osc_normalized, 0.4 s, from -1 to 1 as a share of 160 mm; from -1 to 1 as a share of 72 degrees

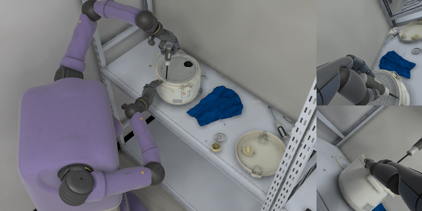R 413 235 117, 44 35 -83, 51 67 55, 21, tips 58 77 72, 26 114 99, 7 114 99. L 498 268 354, -8 2 -100, -100 -5 8, 21, tips 17 -21 105, 26 -58 106, 7 -58 106. Camera 282 -862 1445, 8 61 -79, 98 -20 -6

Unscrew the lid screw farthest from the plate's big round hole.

[0.000, 0.000, 0.000, 0.000, 0.000, 0.000, 0.60, 0.000, 0.000, 0.000, 0.000, -0.015, 0.010, 0.000, -0.015, 0.010, -0.024, -0.056, 0.002, -0.008, 0.002, -0.592, 0.85, 0.000, 0.000, 0.000, 0.000, 0.000, 0.000, 0.000, 0.000, 0.000]
